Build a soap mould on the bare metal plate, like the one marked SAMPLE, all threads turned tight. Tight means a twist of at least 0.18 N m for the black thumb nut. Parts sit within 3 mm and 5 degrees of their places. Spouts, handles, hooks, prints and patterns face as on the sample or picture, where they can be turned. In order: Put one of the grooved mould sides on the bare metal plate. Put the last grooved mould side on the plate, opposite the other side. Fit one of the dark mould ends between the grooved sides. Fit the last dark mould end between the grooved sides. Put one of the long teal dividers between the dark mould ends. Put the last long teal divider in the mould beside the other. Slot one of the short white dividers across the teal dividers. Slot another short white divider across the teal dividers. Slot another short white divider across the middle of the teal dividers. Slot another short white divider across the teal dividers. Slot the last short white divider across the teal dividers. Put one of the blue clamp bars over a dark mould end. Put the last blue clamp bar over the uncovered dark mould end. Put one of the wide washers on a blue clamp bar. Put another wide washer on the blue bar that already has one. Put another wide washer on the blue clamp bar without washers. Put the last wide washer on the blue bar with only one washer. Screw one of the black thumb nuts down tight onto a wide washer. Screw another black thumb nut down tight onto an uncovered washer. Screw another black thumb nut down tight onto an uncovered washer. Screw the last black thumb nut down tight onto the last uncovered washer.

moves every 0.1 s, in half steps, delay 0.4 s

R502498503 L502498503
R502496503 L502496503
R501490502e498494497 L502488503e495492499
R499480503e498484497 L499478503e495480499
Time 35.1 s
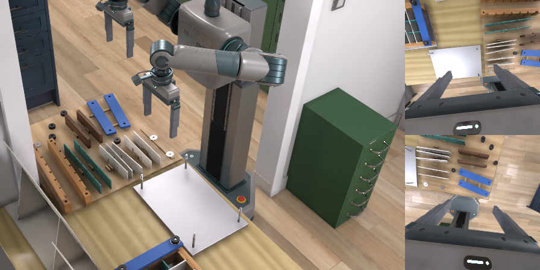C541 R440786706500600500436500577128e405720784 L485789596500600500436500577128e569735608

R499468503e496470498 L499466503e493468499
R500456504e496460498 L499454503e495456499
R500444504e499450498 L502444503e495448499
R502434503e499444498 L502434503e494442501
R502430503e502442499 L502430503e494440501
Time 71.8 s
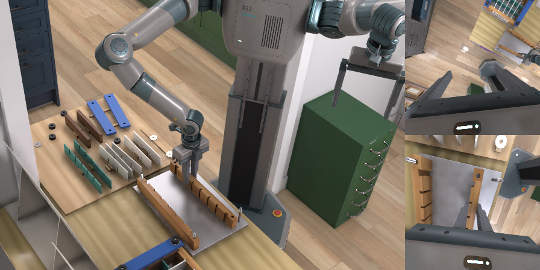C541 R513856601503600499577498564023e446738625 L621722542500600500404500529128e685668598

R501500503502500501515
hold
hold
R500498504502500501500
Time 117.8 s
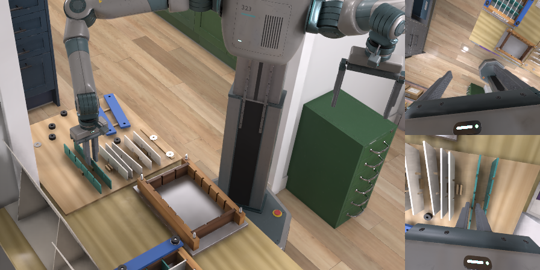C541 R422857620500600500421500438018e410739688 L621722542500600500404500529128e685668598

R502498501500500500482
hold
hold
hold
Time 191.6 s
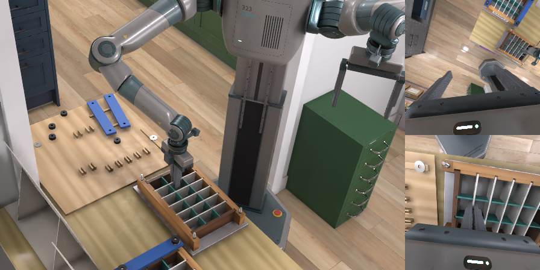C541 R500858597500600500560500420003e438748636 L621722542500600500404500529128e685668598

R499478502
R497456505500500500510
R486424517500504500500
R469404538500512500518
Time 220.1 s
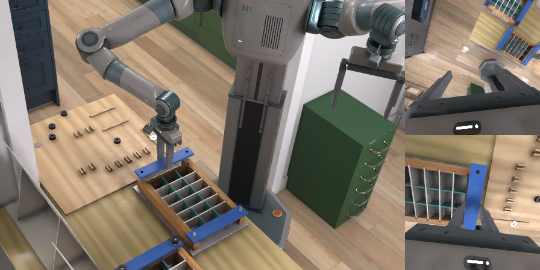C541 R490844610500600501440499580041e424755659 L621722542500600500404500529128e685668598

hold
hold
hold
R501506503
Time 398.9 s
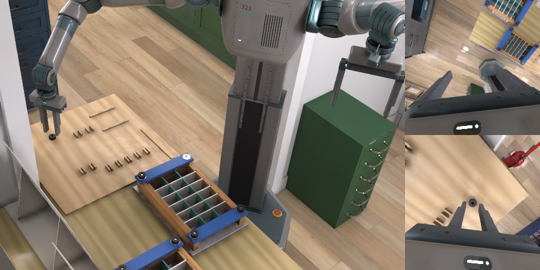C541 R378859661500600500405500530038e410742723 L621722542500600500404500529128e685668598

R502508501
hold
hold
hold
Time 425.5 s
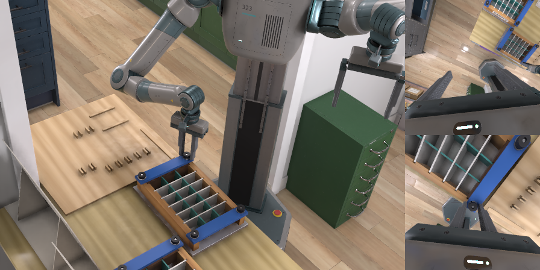C541 R510848625499600500406500534035e449804680 L621722542500600500404500529128e685668598

R501498503501338498500
R499498502500338500500
R499498502500338500500
R499498502500338500500e475436456
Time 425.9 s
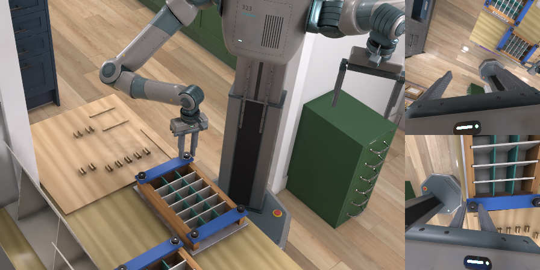C541 R510848625500600499414500449035e441793674 L621722542500600500404500529128e685668598

R499498502500336500500
R499498502500336500500
R498498503500338500500
R500498504501338498500
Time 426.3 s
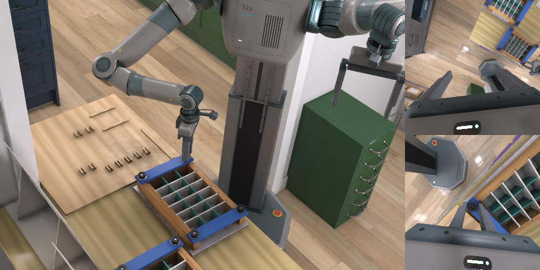C541 R510848625500600500475500403035e436784667 L621722542500600500404500529128e685668598

R501498503501338498500
R499498502500354500500
R499498502500436500500
R499498502500532500483
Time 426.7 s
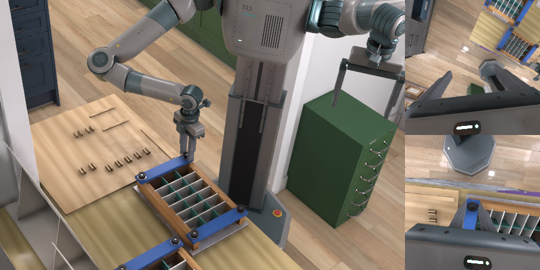C541 R509848625500600500568500427035e433774660 L621722542500600500404500529128e685668598

R501498503500610500500
R501500503500646500500
R501500503500658500500
R501500503500662500492
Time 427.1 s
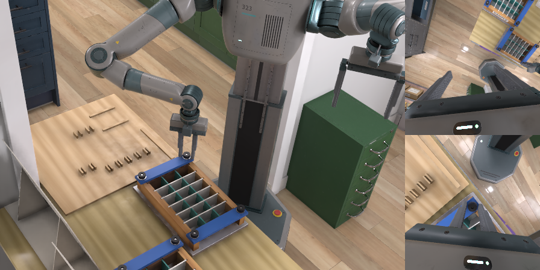C541 R509848625500600500598500483032e431767655 L621722542500600500404500529128e685668598

R501500503500662500500
R501500503500664500500
R501500503500664500500
R501500503500664500500
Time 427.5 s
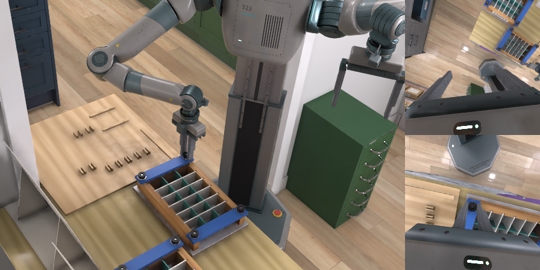C541 R509848625500600500568500427025e432773660 L621722542500600500404500529128e685668598

R501500503500662500500
R501500503500662500500
R501500503500662500500
R501500503500664500500
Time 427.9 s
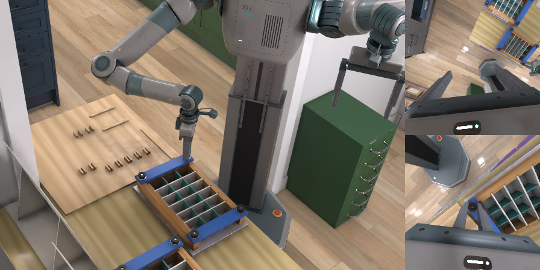C541 R509848625500600500475500403025e435782666 L621722542500600500404500529128e685668598

R501500503500664500500
R501500503500664500500
R501500503500662500500e557564537
R501500503500654500500
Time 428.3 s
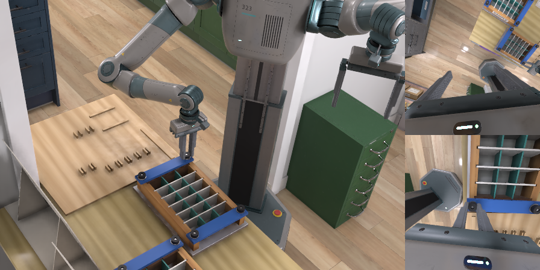C541 R509848625500600500409500459025e440791673 L621722542500600500404500529128e685668598

R501500503500614500500
hold
hold
hold
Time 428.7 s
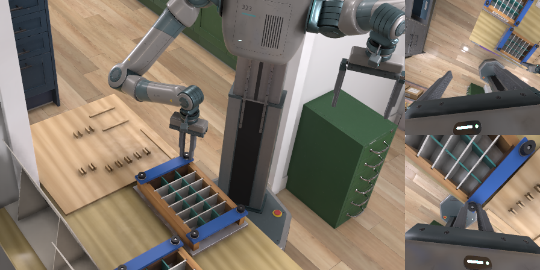C541 R509848625500600500406500535025e448802680 L621722542500600500404500529128e685668598

hold
hold
R501498503500452500510
R501498503500406500500
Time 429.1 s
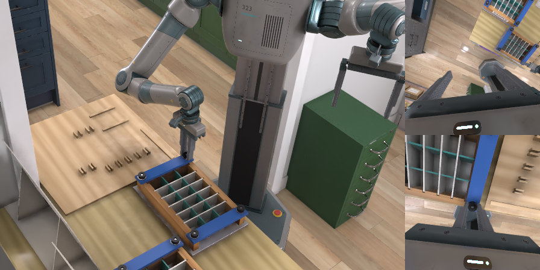C541 R509848625500600500434500575025e453808683 L621722542500600500404500529128e685668598

R499498502500366500500
R499498502500352500500
R499500502500346500500
R498498503500346500500
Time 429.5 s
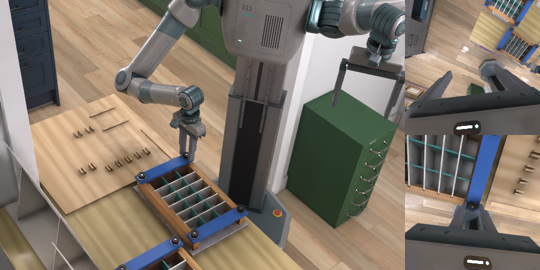C541 R510848625500600500431500573035e453807683 L621722542500600500404500529128e685668598

R500498504500346500500
R499498502501346498500
R501498503501344498500
R499498502500344500500
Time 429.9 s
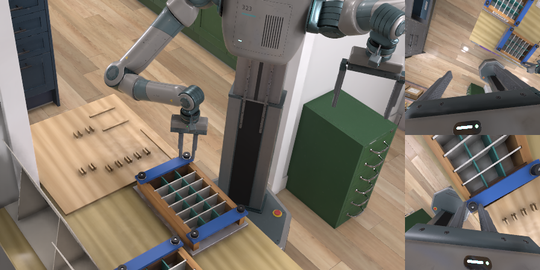C541 R510848625500600499400500495035e445798677 L621722542500600500404500529128e685668598

R501498503500344500500
R498498503500346500500
R498498503500346500500
R498498503500360500500
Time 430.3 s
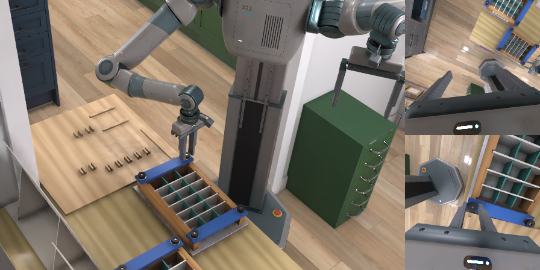C541 R510848625500600500438500422035e438789671 L621722542500600500404500529128e685668598

R499498502500438500500
R501498503501530498483
R501500503501606498500
R501500503500640500500
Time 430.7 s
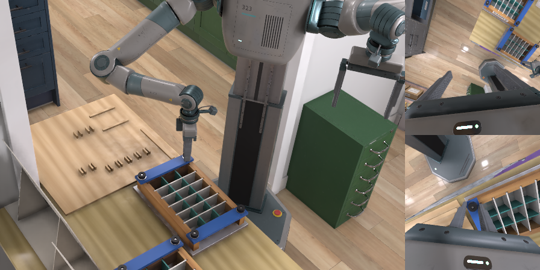C541 R509848625500600500507500400035e434780665 L621722542500600500404500529128e685668598

R501500503500652500500e521548532
R501500503500654500492
R501500503500656500500
R501500503500656500500
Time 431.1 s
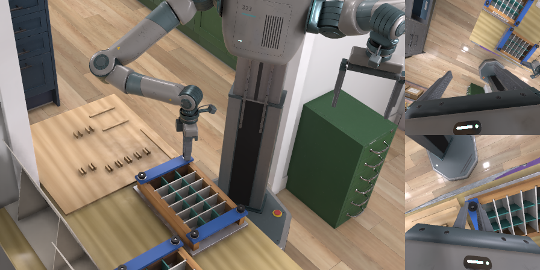C541 R509848625500600500507500400025e434779664 L621722542500600500404500529128e685668598

R501500503500656500500
R501500503500656500500
R501500503500656500500
R501498503500476500500
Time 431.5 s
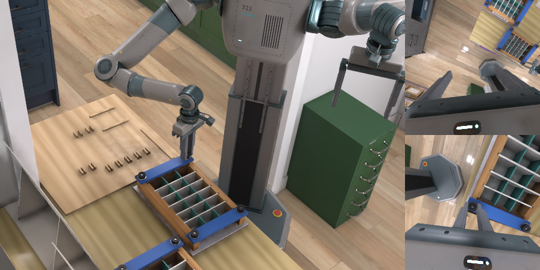C541 R509848625500600500438500422025e437787670 L621722542500600500404500529128e685668598

hold
hold
hold
hold
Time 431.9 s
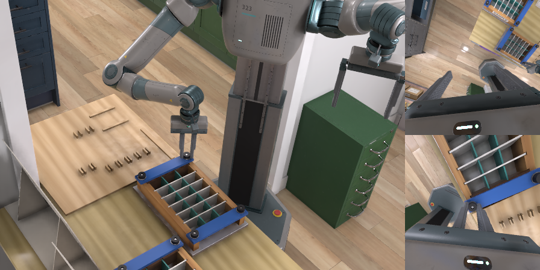C541 R509848625500600500400500504025e443796676 L621722542500600500404500529128e685668598

R501498503501510498490
R501498503501530498500
R501498503501532498500
hold
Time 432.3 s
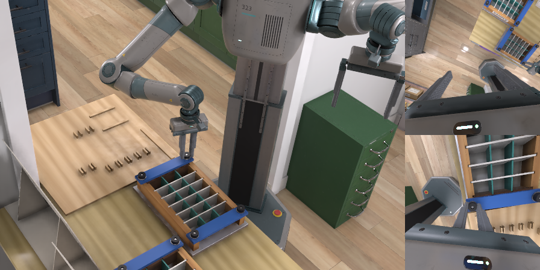C541 R509848625500600500406500466024e441793674 L621722542500600500404500529128e685668598

hold
hold
hold
hold
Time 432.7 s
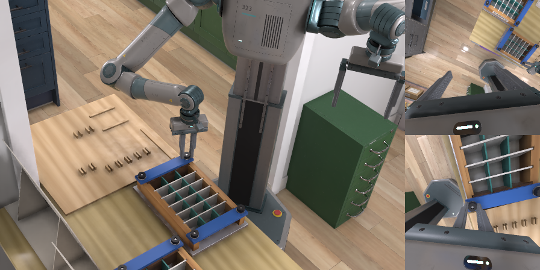C541 R509848625500600500403500476024e442794674 L621722542500600500404500529128e685668598

hold
R501498503500520500500e499498497
R501498503500534500500e493490492
R501498503501534498500
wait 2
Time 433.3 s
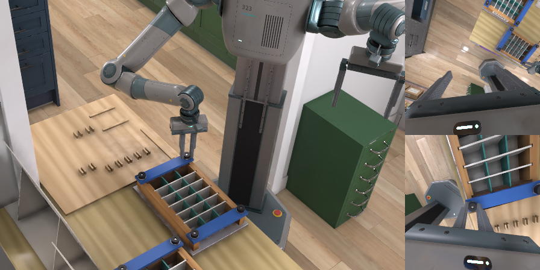C541 R509848625500600500402500478024e442795675 L621722542500600500404500529128e685668598

hold
hold
R501498503500502500512
hold
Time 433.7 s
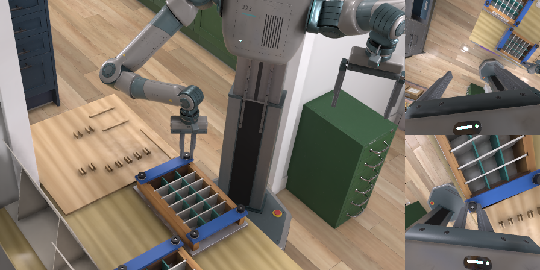C541 R509848625500600500400500493024e441793674 L621722542500600500404500529128e685668598

hold
hold
R499496502
R499484502
R499464502e484472475
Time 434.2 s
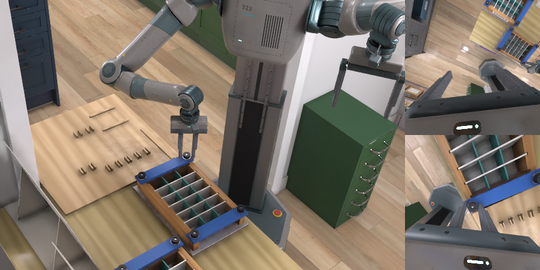C541 R509848625500600500400500494036e441793674 L621722542500600500404500529128e685668598

R495432504e465436452
R486404508500500500518e447404440
R460386518e425380462
R430384534500500500521e410366500
R398400550e399370555
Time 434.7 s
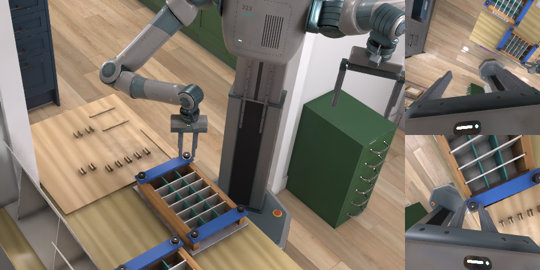C541 R509846625500600500400500494036e441793673 L621722542500600500404500529128e685668598

R378420561501500498518
R370440566
R375454562
R397466552
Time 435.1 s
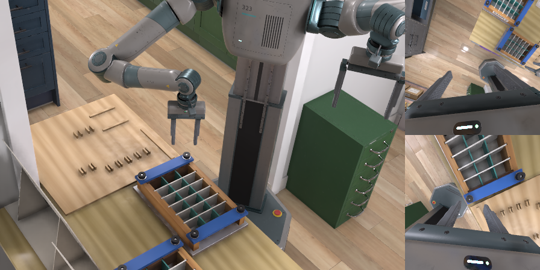C541 R505830627500600500400500494072e431776666 L621722542500600500404500529128e685668598

R424476537
R456486521
R478492510
hold
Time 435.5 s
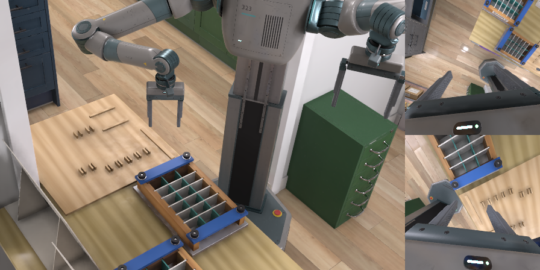C541 R485819636501600500400501494090e415758685 L621722542500600500404500529128e685668598

hold
hold
hold
hold
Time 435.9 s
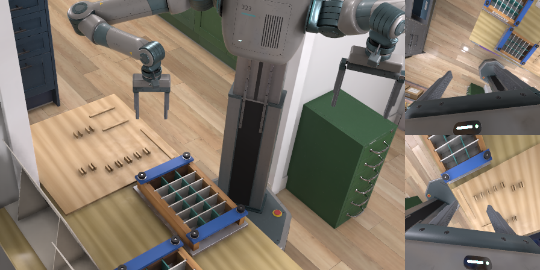C541 R475816641501600500400501494090e411750697 L621722542500600500404500529128e685668598

hold
R503500502
hold
hold
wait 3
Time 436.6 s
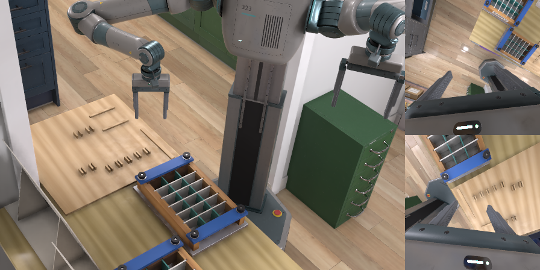C541 R475816641501600500400501494090e411750697 L621722542500600500404500529128e685668598

hold
hold
hold
hold
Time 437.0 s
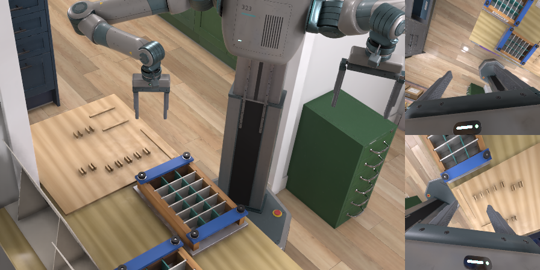C541 R475816641501600500400501494090e411750697 L621722542500600500404500529128e685668598

hold
hold
hold
hold
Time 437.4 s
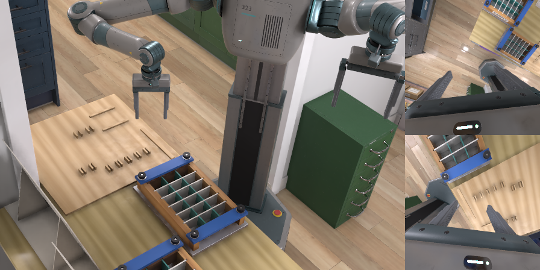C541 R475816641501600500400501494090e411750697 L621722542500600500404500529128e685668598

done
